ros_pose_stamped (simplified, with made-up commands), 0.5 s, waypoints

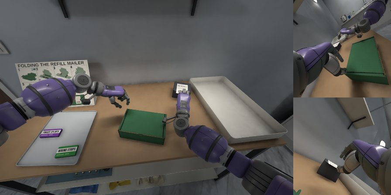R 617 -201 115, 82 -23 -53, 52 -13 85, 30, tips 15 25 124, 21 70 125, 4 71 125, -12 69 122. L 528 120 146, 9 -25 -96, -32 91 -26, 14, tips 15 -26 124, 15 -66 125, 6 -43 74, -10 -40 66. Base. Head 0 42. Camera 103 0 579, 74 0 -67, 0 -100 0
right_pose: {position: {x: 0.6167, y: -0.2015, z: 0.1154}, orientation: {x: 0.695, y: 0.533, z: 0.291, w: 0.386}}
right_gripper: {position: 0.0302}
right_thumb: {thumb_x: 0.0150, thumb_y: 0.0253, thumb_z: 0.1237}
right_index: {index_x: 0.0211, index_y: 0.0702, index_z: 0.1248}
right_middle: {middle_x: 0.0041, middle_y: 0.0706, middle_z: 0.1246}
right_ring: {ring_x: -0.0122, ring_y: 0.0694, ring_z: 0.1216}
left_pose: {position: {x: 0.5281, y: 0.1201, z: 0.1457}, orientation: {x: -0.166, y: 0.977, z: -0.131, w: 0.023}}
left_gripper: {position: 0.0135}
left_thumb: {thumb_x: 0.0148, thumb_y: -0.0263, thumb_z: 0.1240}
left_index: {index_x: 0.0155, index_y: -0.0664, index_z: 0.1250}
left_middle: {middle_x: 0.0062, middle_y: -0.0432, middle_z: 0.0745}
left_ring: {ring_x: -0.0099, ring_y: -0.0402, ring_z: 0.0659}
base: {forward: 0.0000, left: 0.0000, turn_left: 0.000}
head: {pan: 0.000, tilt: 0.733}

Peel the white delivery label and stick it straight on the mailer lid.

right_pose: {position: {x: 0.6551, y: -0.2201, z: 0.0785}, orientation: {x: 0.692, y: 0.519, z: 0.302, w: 0.400}}
right_gripper: {position: 0.0242}
right_thumb: {thumb_x: 0.0155, thumb_y: 0.0258, thumb_z: 0.1243}
right_index: {index_x: 0.0211, index_y: 0.0675, index_z: 0.1251}
right_middle: {middle_x: 0.0041, middle_y: 0.0670, middle_z: 0.1250}
right_ring: {ring_x: -0.0122, ring_y: 0.0679, ring_z: 0.1216}
left_pose: {position: {x: 0.5283, y: 0.1202, z: 0.1454}, orientation: {x: -0.166, y: 0.977, z: -0.131, w: 0.023}}
left_gripper: {position: 0.0136}
left_thumb: {thumb_x: 0.0149, thumb_y: -0.0263, thumb_z: 0.1240}
left_index: {index_x: 0.0146, index_y: -0.0667, index_z: 0.1248}
left_middle: {middle_x: 0.0061, middle_y: -0.0431, middle_z: 0.0745}
left_ring: {ring_x: -0.0098, ring_y: -0.0401, ring_z: 0.0661}
base: {forward: 0.0000, left: 0.0001, turn_left: 0.000}
